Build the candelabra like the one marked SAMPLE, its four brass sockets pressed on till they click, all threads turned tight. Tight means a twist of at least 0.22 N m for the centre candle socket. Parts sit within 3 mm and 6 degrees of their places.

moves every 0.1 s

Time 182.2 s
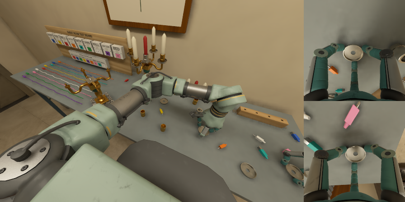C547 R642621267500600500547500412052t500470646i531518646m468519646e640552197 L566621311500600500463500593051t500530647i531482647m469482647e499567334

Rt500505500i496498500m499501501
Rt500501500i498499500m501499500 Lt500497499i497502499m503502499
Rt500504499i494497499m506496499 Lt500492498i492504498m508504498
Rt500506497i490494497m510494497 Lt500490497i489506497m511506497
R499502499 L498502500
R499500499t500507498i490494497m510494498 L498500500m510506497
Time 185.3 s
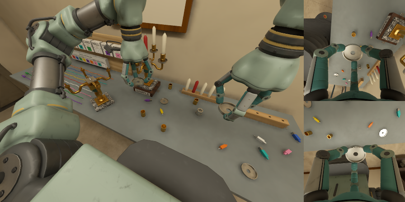C547 R552553295501600500547500412048t500473646i529517646m470518646e613512261 L482561339501600500463500593048t500528646i530483646m471482646e419527337

R462473510 L446502545
R476482506 L449503549
R488490502 L451504551
R496495500 L452504552
L452504553
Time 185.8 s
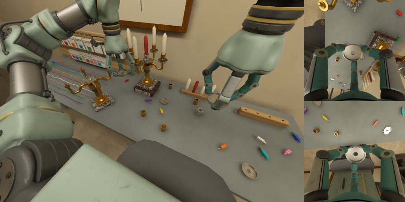C547 R544548297500600500547500412048t500473646i529517646m470518646e604506266 L462563359501600499463501593048t500528646i530483646m471482646e404529330

L452504552
L454504550t500493498i488504497
L460503543
L469502533
L480501521
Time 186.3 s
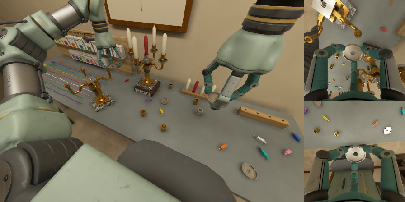C547 R544547297500600500547500412048t500473646i529517646m470518646e604506266 L446565377501600500463501593048t500527646i529482646m470482646e401529327

L490499510
hold
hold
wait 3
R501499498 L502498498
R502500497
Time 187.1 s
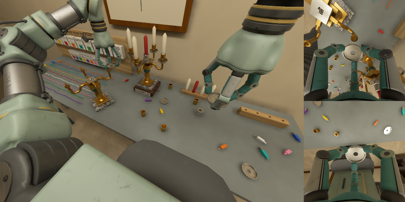C547 R544547297500600500547500412048t500473646i529517646m470518646e604506266 L444566379500600500463500593048t500527646i529482646m470482646e401529327

Li489506497m511504497
R502499497m510496498 L502498498
hold
hold
hold
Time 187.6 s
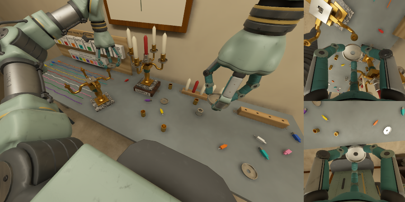C547 R544548297500600500547500412048t500473646i529517646m470518646e604506266 L445566379500600500463500593048t500527646i530482646m471482646e401529327

L497498499
L494499500
L487500502499500500500
L483501504
L481503504
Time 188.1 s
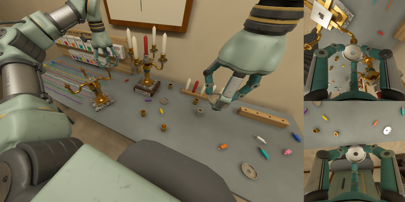C547 R544548297500600500547500412048t500473646i529517646m470518646e604506266 L441566380500600499463501593048t500527646i530482646m471482646e400529327

L483504503
L488506502i488504497m511506497
L494507500500500501500
L498508499
L500508499
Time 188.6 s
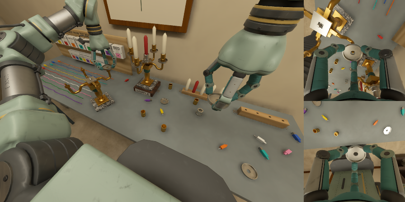C547 R544548297500600500547500412048t500473646i529517646m470518646e604506266 L437569381500600499463501593048t500527646i529481646m470482646e398530326

Ri490496498m510495497 L500508499500500500500
L500508498
L500506498
L501504498
L502502497
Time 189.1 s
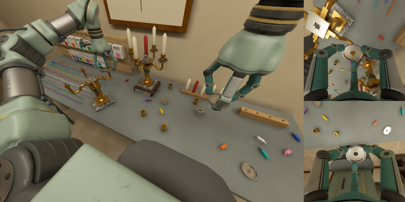C547 R544548297500600500547500412048t500473646i529517647m470518646e605506266 L437573381500600499463501593048t500527646i529481646m470482646e398532326

L503500496t500494498i488506496m511505497
hold
L502499496
Li489505497
hold
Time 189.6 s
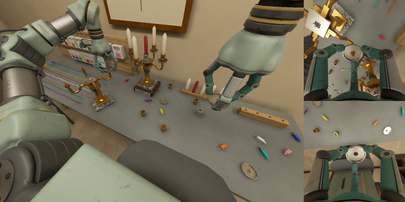C547 R544548297500600500547500412048t500473646i529517647m470518646e604506266 L437573380500600499463501593048t500527646i529482646m470482646e397533326

hold
R501493499 Lt500495499i492503498m508503498
R500486498 Lt500498499i497501499m503501499
R500476498 L500498498t500501500i501500500m499500500
R500469498 L501495498t500502500i502499500m498499500
